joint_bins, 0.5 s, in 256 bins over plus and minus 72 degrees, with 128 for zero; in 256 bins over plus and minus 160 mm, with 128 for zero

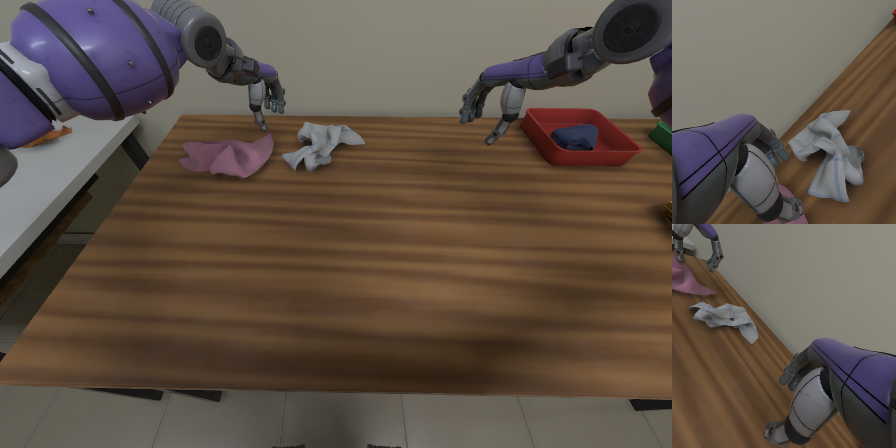R joints 109 59 -66 95 76 -62 13, 618 -261 174, 8 3 -100, 93 37 8, 50, tips 15 14 125, 21 79 126, 4 80 125, -12 81 122. L joints 120 33 -86 69 74 -50 20, 720 141 138, 10 -3 -99, -93 35 -11, 50, tips 14 -14 124, 21 -79 126, 4 -80 126, -13 -80 122. Torso joints 343. Base. Head 0 52. Camera 185 0 436, 62 0 -78, 0 -100 0

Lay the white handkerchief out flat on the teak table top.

128 128 128 128 128 128 128 133 128 128 128 128 128 128 128 128 128 128 128 128 125 122 129 118 130 130 123 109 129 121 127 127 132 127 128 130 127 128 132 128 128 128 128 128 128 128
